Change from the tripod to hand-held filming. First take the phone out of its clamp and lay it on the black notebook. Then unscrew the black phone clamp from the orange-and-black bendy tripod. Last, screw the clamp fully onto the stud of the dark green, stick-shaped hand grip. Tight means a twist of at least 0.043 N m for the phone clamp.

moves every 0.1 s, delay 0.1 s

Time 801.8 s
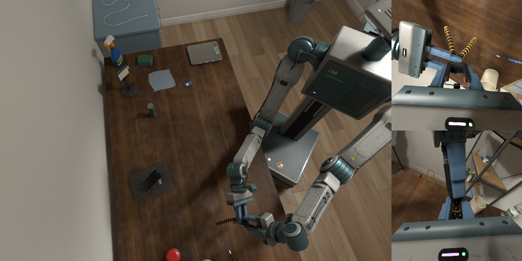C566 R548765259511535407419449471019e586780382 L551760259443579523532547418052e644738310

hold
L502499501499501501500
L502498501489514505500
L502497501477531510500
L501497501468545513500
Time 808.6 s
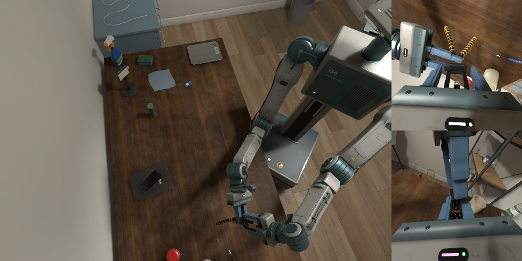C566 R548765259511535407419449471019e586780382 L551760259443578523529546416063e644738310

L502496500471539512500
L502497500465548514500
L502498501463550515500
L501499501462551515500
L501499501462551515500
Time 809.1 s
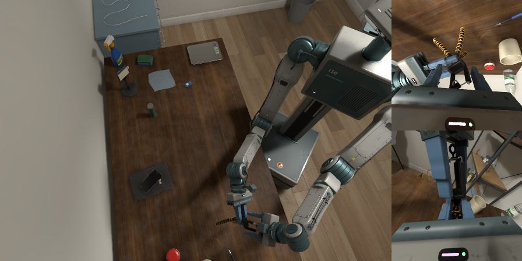C566 R548765259511535407419449471019e585780382 L551759259442578523462499408063e644738310

L501499501463551515500
L501499501463551515500
L501499501463551515500
L501499501463551515500
L501499502463551515500
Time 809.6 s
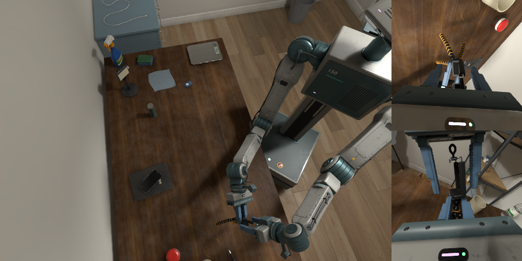C566 R548765259511535407419449471019e585780382 L551759259443578524419448474063e644737310

L501499502463551515500
L501499501462551515500
L501499501462551515500
L501499501462551515500
L501499501468544513500
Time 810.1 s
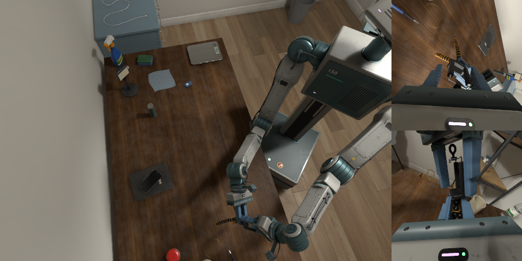C566 R548765259511535407419449471019e585780382 L551760259443579523442441556063e644737310

L501499501480528508500
L501498501
hold
L501498501500500500460
L501499501500500500460
L502499501500500500460
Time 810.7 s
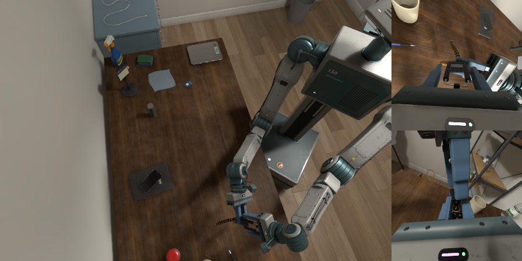C566 R548765259511535407419449471019e585780382 L551760259443579524470453583063e644737310

hold
L502498501
hold
hold
hold
L501499501500500500460
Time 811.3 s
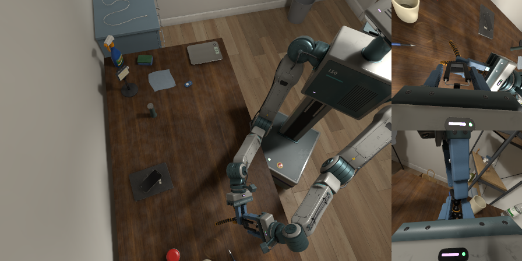C566 R548765259511535407419449471019e585780382 L551760259443579524470453583043e644737310

L501499501500500500490
L501499501506492498490
L501498501518476493490
L501498501529460489500
L501498501535452486500
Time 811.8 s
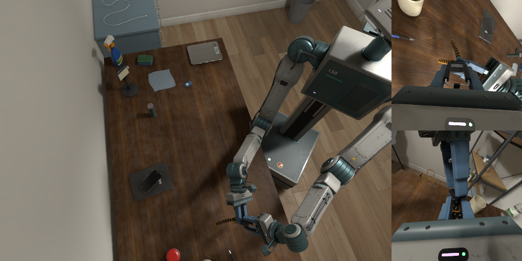C566 R548765259511535407419449471019e585780382 L551760259443579524455446571043e644737310

L501498502536450485500
L501498502537449485500
L501498502537449485500
L501498501537449486500
L501498501537449486500
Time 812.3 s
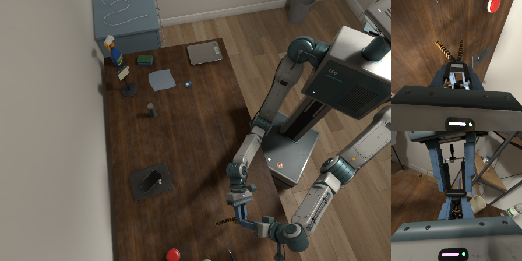C566 R548765259511535407419449471019e585780382 L551760259443579524418448476043e644737310

L501498501537449486500
L501498501537448485500
L501497501537448485500
L501496501537448485500
L502496500537449486500
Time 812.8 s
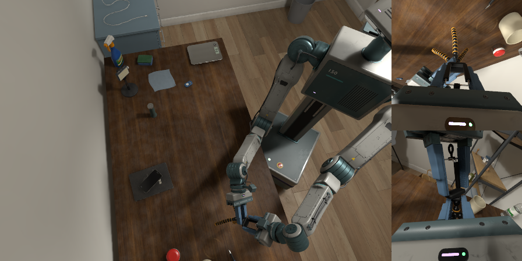C566 R548765259511535407419449471019e585780382 L551760259443579524460498408043e644738310

L502496500537449486500
L502496500537449486500
L502495500531456487500
L502496500519473492500
L502496500508488497500
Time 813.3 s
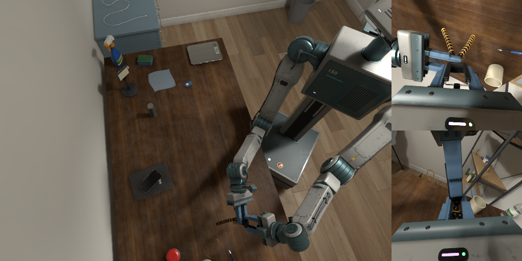C566 R548765259511535407419449471019e586780382 L551759259443579523526544414043e644738310

hold
hold
hold
L501498501500500500500
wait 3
L502498501500500500520
hold
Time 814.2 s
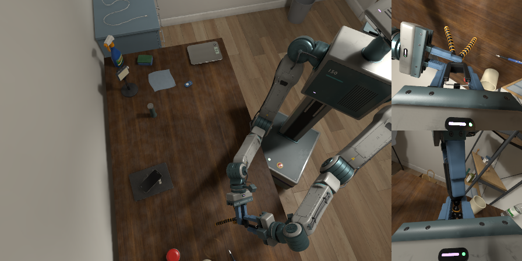C566 R548765259511535407419449471019e586780382 L551759259443579523531547418043e644738310

hold
hold
hold
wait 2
L501498500492511504500
L501497500480528509500
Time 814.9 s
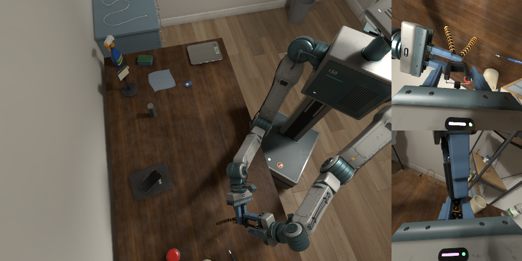C566 R548765259511535407419449471019e585780382 L552759259443579523531547418063e644738310

L501497500469542513500
L501498500464549514500
L501499501463551515500
L501499501463551515500
L501499501463551515500
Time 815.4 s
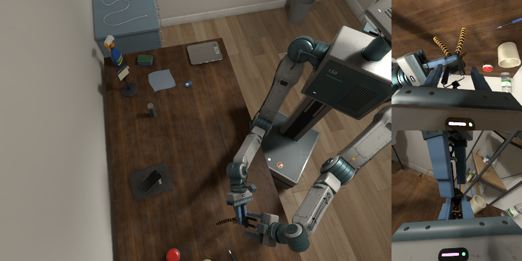C566 R548765259511535407419449471019e585780382 L551759259443578524466503406063e644737310

L502499501462551515500
L501499501462551515500
L501499502463551515500
L501499501463551515500
L501498501463551515500
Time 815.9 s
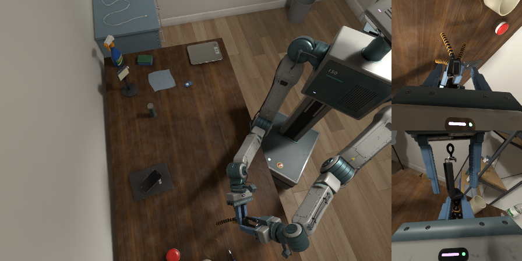C566 R548765259511535407419449471019e585780382 L551759259443579523421454460063e644737310

L501499501463551515500
L501499501463551515500
L501499501463551515500
L501499501463551515500
L501499501470541512500
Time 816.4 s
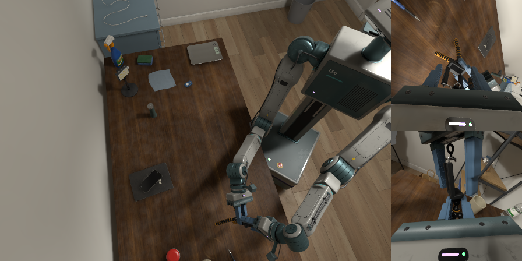C566 R548765259511535407419449471019e585780382 L551759259443579523438440551063e644737310

L501499501482524507500
hold
L502498502498502500460
L502498502500500500460
L501498501500500500460
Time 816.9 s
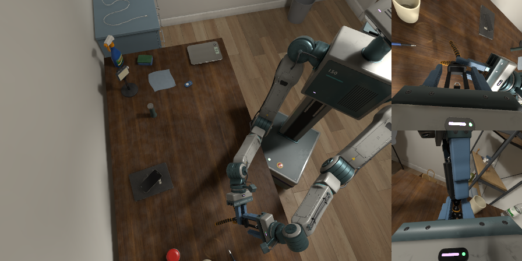C566 R548765259511535407419449471019e585780382 L551760259443579523469453583063e644737310

hold
L501498501500500500460
L502499501500500500460
L502499501500500500490
L502499501508489497490
L502498501520472492490
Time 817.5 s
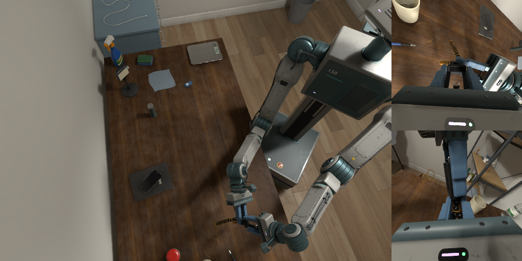C566 R548765259511535407419449471019e586780382 L551760259443579523469453583043e644737310

L502498501530458488500
L501498501535451486500
L501498501537450485500
L501498501537449485500
L501498501537449485500
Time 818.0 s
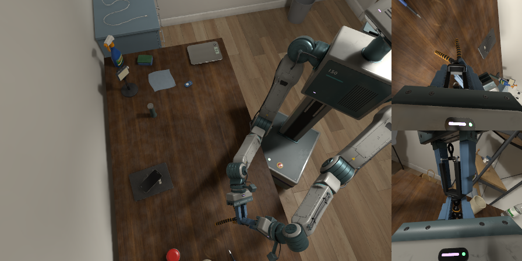C566 R548765259511535407419449471019e585780382 L551760259443579524423439520043e644737310

L501498501537449486500
L501498501537449486500
L501498501537449486500
L501497501537448485500
L501497501537448485500
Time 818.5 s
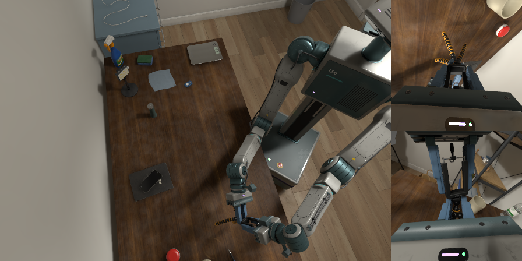C566 R548765259511535407419449471019e585780382 L551760259443579524428466439043e644737310

L502496501537448485500
L502496501537449486500
L502495500536449486500
L502495500536449486500
L502495499529459489500
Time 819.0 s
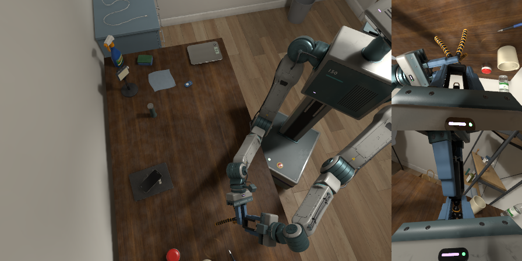C566 R548765259511535407419449471019e585780382 L551759259443579524493524403043e644737310

L502496500517476494500
hold
L502496500501498500500
hold
L502496499500500500520
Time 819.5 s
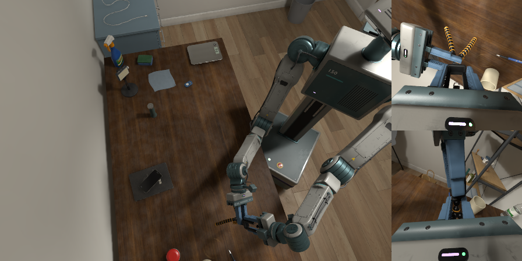C566 R548765259511535407419449471019e586780381 L552759259443579524531547417043e644738310

hold
hold
hold
L502496500499500501500
hold
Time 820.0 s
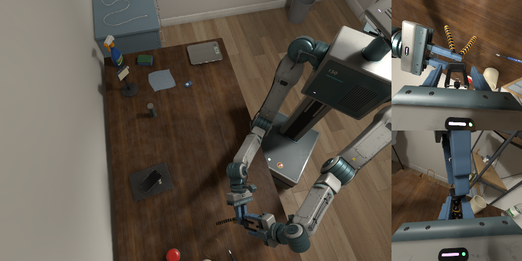C566 R548765259511535407419449471019e586780382 L552758259443579524531547417063e644737309

hold
L501499501492511503500
L501500501480527508500
L501499501470542513500
L501499502465549515500
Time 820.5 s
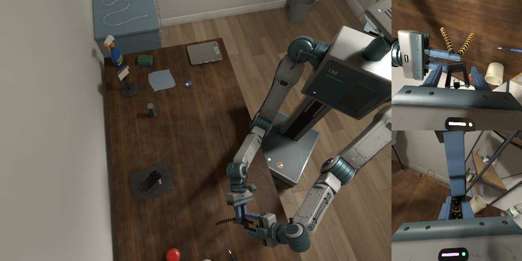C566 R548765259511535407419449471019e585780382 L552759259442578523504531405063e645738310

L501499501463550515500
L501499501463551515500
L501499501463551515500
L501499502463551516500
L501499501463551516500
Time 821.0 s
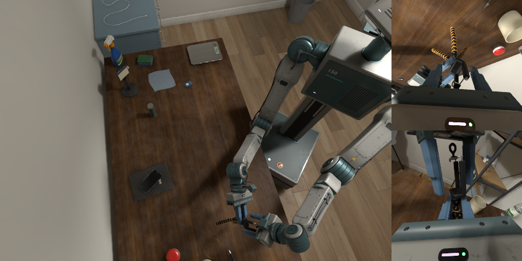C566 R548765259511535407419449471019e585780382 L551759259442578524435474429063e645737309

L501499501463551516500
L501498501462551515500
L501499502462551515500
L501499502463551515500
L501499501463551515500
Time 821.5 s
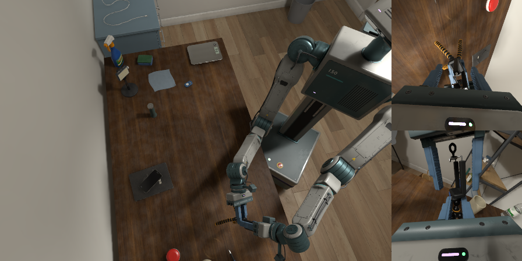C566 R548765259511535407419449471019e585780382 L551759259443578524423439516063e644737309

L501499501463551515500
L501500501463551516500
L501499501471540512500
L501499501483524507500
L501498501493509503500
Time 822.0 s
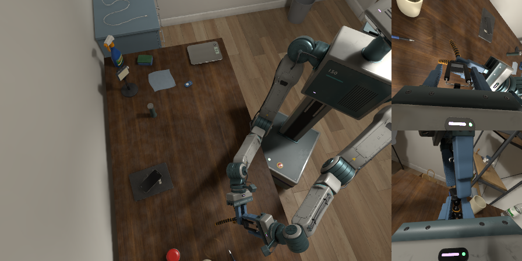C566 R548765259511535407419449471019e585780382 L551759259443579525468451581063e644736309

L501498501498502501460
L502498501500500500460
L502498501500500500460
hold
L501498501500500500460
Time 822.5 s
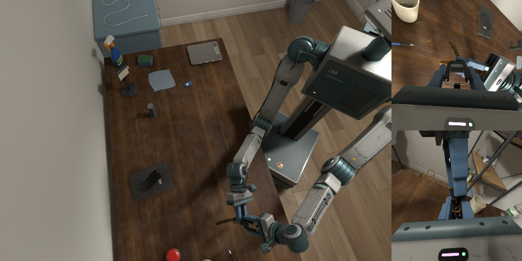C566 R548765259511535407419449471019e585780382 L551759259443579524470452583043e644736309

L501499501500500500490
L501499501500500500490
L501498501508489497490
L501498501520472492500
L501498501530458488500
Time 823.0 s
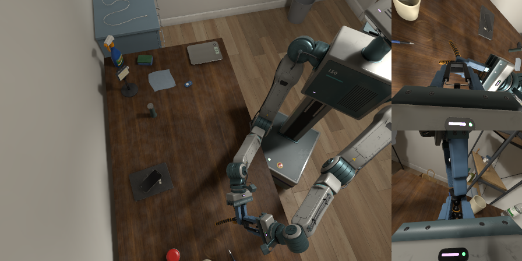C566 R548765259511535407419449471019e585780382 L551759259443579525463449578043e644736309

L501498501535451486500
L501498502537450485500
L501498502537449485500
L501498502537449485500
L501498501537449485500
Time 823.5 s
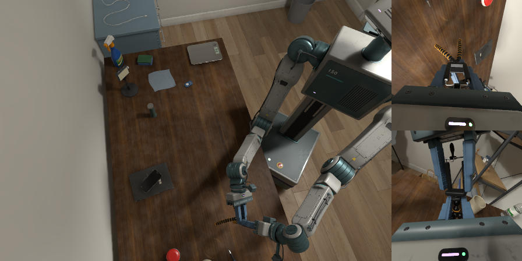C566 R548765259511535407419449471019e585780382 L551759259443578524418443491043e644737309

L501498501537449485500
L500498501537449485500
L501497501537449485500
L501497501537448485500
R502499501 L502496501537448486500
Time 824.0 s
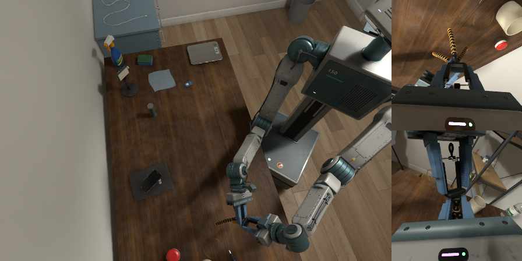C566 R548765259511535407419449472019e585780382 L551759259443579524449489415043e644737310

L502496500537448486500
L502495500537449486500
L502495499537449485500
L502495499529460488500
L502496499517476493500
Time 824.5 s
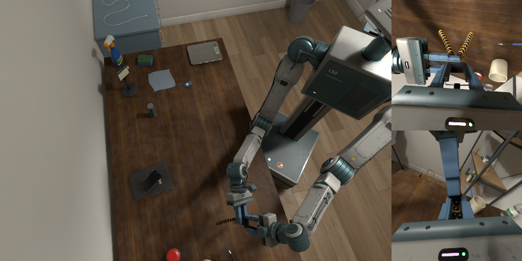C566 R548765259511535407419449471019e585780382 L552759259443579524523543413043e644737310

hold
hold
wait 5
L501499502
hold
hold
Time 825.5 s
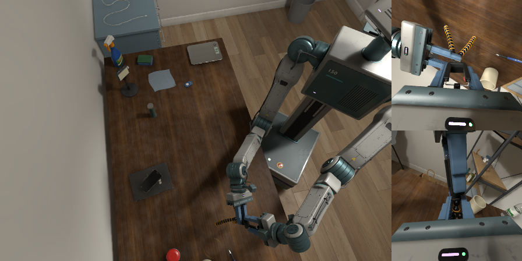C566 R548765259511535407419449471019e585780382 L552759259443579523531547417043e644737310

hold
L505493499
R500499501 L509488498
R495505503499500501500 L512485497
R489509506497501501500 L512484497
R486505508492503501500 L512484497
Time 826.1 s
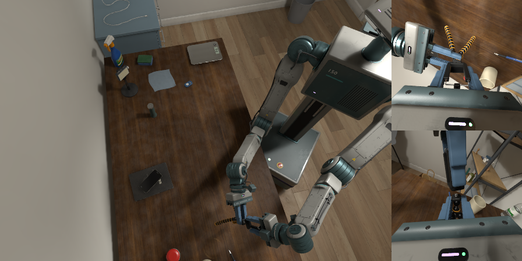C566 R547766259511535407419449471019e585780382 L554756258443579523531547417043e645738309

R487495508487506502500 L511485497
R488484510483508503500 L508489498
R489477512480510503500
R487473515479511503500
R486474519479512503500
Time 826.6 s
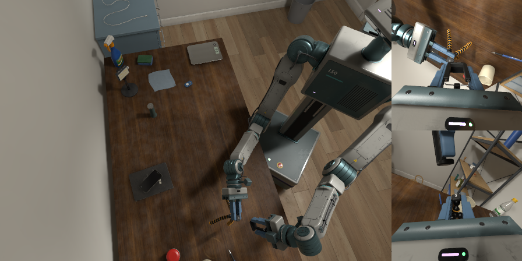C566 R541763263501514401419442491019e586786391 L557751256443579523531547417043e646737308

R484474523480513503500
R483475526481514502500
R482476530482515501500
R481478533482516501500
R480480537483517500500
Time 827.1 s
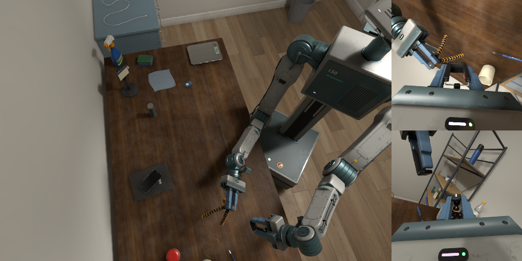C566 R534753272483488402422441521019e589790399 L557751256443579523531547417043e646737308

R480483540484518500500
R480485543485519499500
R480487546486520499500
R480488549487521499500
R481489552488521499500
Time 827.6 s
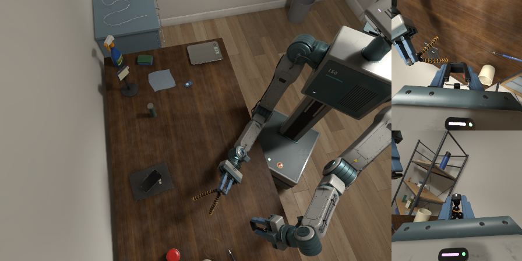C566 R524746292455465418434452557019e594795411 L557751257443579523531547417043e646737308

R483490554488521498500
R484493556489521497500
R485496558489521496500
R486500559490521495500
R487504560491521493500
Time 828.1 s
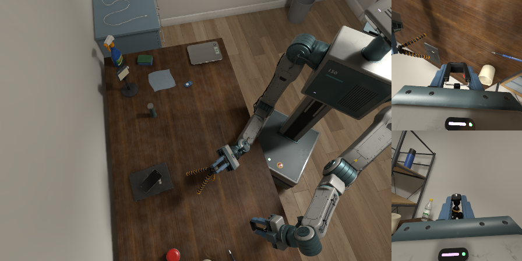C566 R516744315432455443454465582019e598798422 L557751257443579523531547417043e646737307

R488507560492522492500
R490511561493522491500
R493514561494522491500
R495517560495521490500
R497519560496521489500
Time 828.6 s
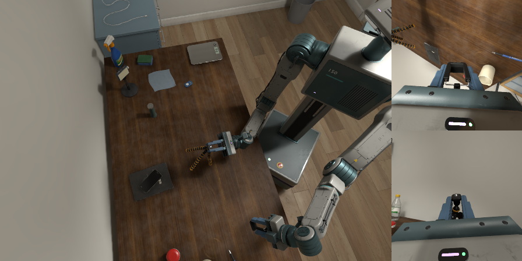C566 R511748339414459469477478595019e602799430 L557751257443579523531547417043e646737307

R499521559497520488500
R502523559497520487500
R505525557498519486500
R508526556499519485500
R510527553500518485500
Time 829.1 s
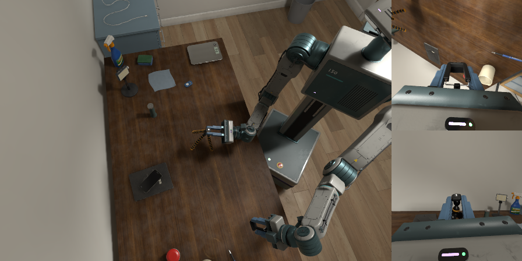C566 R511760367402478501505484599019e608799443 L557751257443579523531547417043e646737307

R512528550501517485500
R511529540501514488500
R509530528501510491500
R506527515500505495500
R504524506
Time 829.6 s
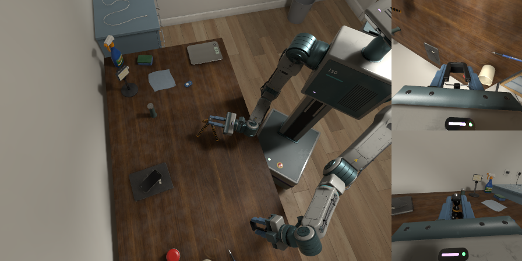C566 R514771385402495521521481596019e611799449 L557751257443579523531547417043e646737307

R502518501
R501513500
R501507500
hold
hold
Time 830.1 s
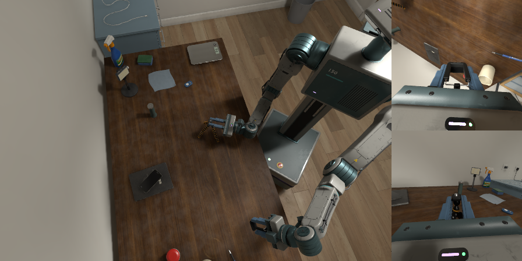C566 R515780386403497522522480596019e613799451 L557751257443579523531547417043e646737307

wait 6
R501498500500501500527
hold
hold
hold
hold
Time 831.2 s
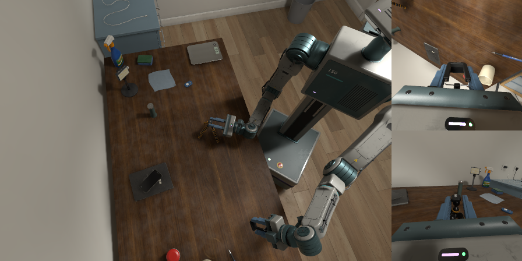C566 R515780386403498523523480595035e613799450 L557751257443579523531547417043e646737307

hold
R509498498
R524497495
R531493494500499500500
R526487495
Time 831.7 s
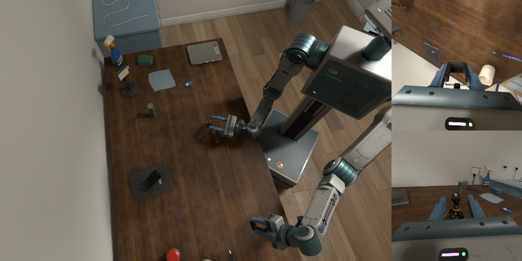C566 R519780385403498523523480595046e621799447 L557751257443579523531547417043e646737307

R506479498499497500504
R482472502498496500500
R462467507497495500508
R451465510497495500500
R448466512497495500504
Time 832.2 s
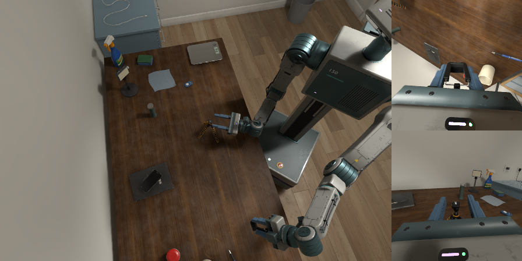C566 R515770385402498518518483597054e607798452 L557751256443579523531547417043e646737307

R447467512497495500500
R446470514497494500504
R445473515497494500500
R444478517497494500503
R443483519496494499500
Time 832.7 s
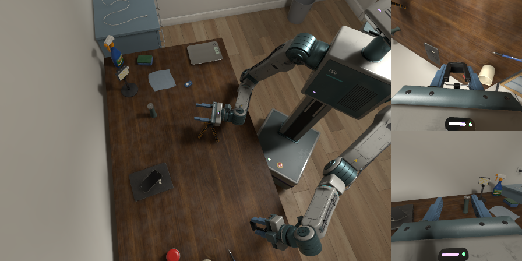C566 R493758390401499510510487599062e574787467 L557751257443579523531547417043e646737307

R443490521496493499500
R444498523496493499500
R446508524496493500500
R449518525496493500500
R455528525497493499500
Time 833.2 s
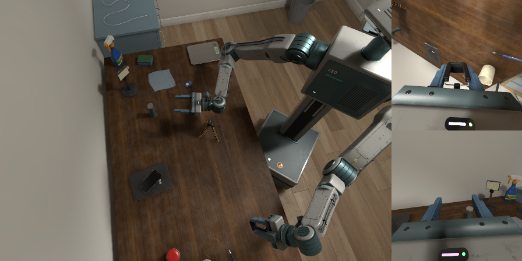C566 R466757400400499499499493600065e543749489 L557751257443579523531547417043e647737307

R461537525497494499500
R467544524497494499500
R473550523497495500500
R479554521498495500500
R483557520498496499500
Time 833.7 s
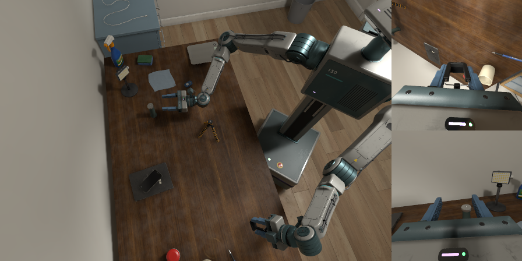C566 R449775410400500490490498599065e546749492 L557751257443579523531547417043e647737307

R489547515499496499500
R495528509
R500510503
hold
hold
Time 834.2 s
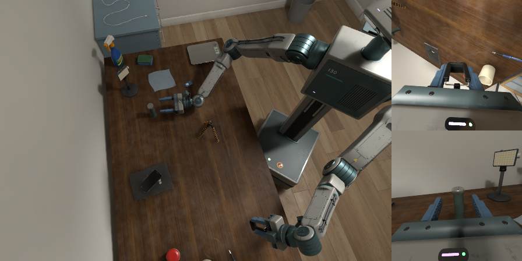C566 R445790415401500486486499599065e550756490 L557751257443579523531547417043e647737307

hold
R489500500499500500500
R478501500
R470502499
R471501498
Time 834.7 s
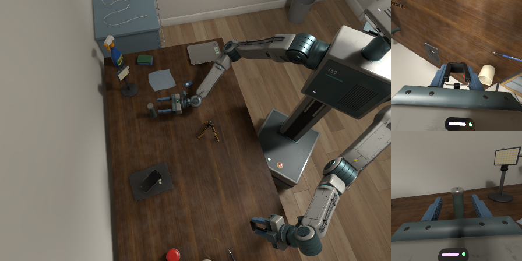C566 R439791415401500486486500599065e549758487 L557751257443579523531547417043e647737307

R474499497
R477498497 L502498501
R485498498
hold
hold
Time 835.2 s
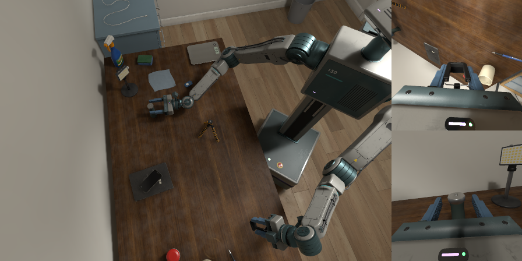C566 R429792414401500486486500599065e547761480 L557751257443579523531547417043e647737307

R501497500499500501500
hold
hold
hold
R503497501
R504496502500500500460
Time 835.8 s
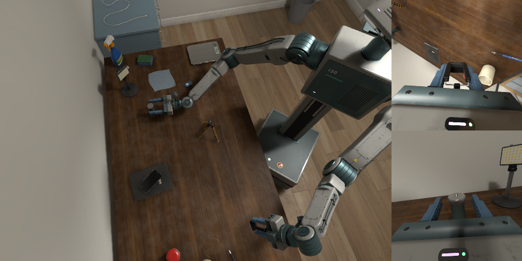C566 R429791414401500486486501599065e547762480 L557751257443579523531547417043e647737307

R504496502500500500460
R503497501500500500460
hold
R501498500500500500460
R501498500500500500460
